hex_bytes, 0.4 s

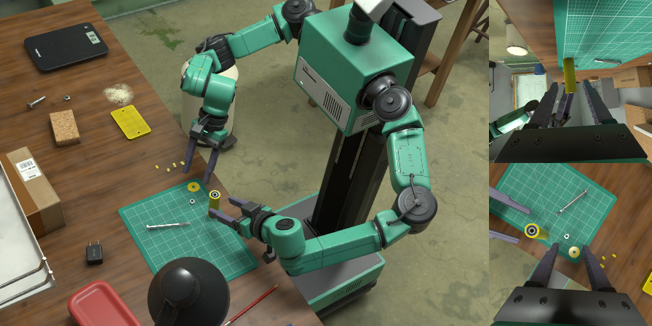R -19 1156 964, -20 92 -33, -85 0 53, 48. L 50 1165 873, -58 47 66, -76 -2 -65, 50. Camera 1236, 6 75 66, 100 -9 0

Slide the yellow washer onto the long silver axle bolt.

7558978F47DF7FB84265F7D88C779A8E9939AB75EC
